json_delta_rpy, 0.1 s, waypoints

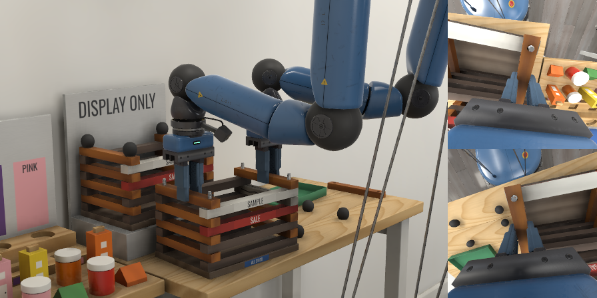R 371 37 957, 0 0 -100, 10 99 0, 23. L 394 261 957, 0 0 -100, 9 100 0, 23. Base. Camera -595 1233 1323, 66 -72 -19, -74 -68 -1

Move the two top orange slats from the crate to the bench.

{"right": {"position": {"x": -0.7, "y": 0.5, "z": 32.5}, "rotation": {"roll": -0.1, "pitch": 0.1, "yaw": 0.0}, "grip": 0.00}, "left": {"position": {"x": 0.5, "y": 0.1, "z": 32.7}, "rotation": {"roll": 0.1, "pitch": -0.2, "yaw": 0.1}, "grip": 0.00}, "base": {"forward": -0.4, "left": -0.6, "turn_left": 0.0}}
